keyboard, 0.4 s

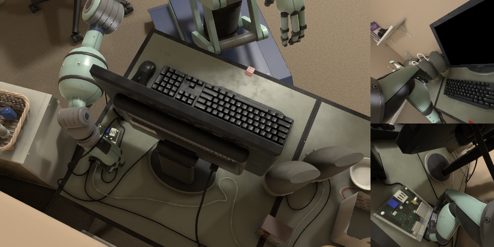R -254 1227 341, -30 93 -19, 91 22 -35, 9, tips 16 29 106, 18 63 107, 7 43 72, -10 40 63. L 209 909 605, 0 100 0, -33 0 94, 96, tips 15 12 123, 21 -106 124, 4 -106 125, -13 -107 122. Camera 1240, -2 94 35, 100 2 0

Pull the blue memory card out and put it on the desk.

R> f1 x9 index 0 -1 0 middle 0 0 -3 ring 0 0 -3
